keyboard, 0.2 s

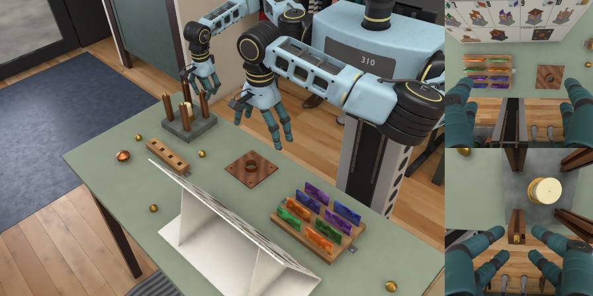R -131 761 1130, 0 100 0, -72 0 70, 33, tips 19 -25 130, 19 24 131, -19 20 130, -19 -21 131. L 38 581 692, 0 100 0, -67 0 74, 112, tips 19 66 131, 19 -66 131, -19 -66 131, -19 66 131. Base. Camera 895, -6 67 74, 100 10 0

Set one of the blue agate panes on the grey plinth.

R> r8 x2 thumb 0 0 1 middle 0 0 1 L> d2 s3 x14 thumb 0 -12 0 index 0 12 0 middle 0 12 0 ring 0 -12 0
